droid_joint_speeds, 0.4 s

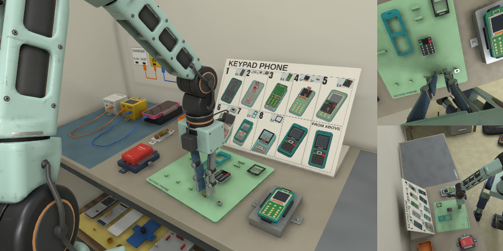R joints 27 24 -27 121 17 39 -6, 289 -308 40, 0 0 -100, -86 -51 0, 21. Torso joints 280. Camera -275 -157 493, 88 -19 -43, -26 -96 -9

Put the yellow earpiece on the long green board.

[0.03, 0.04, 0.02, 0.00, 0.04, -0.03, -0.04, 0.84, 0.000]
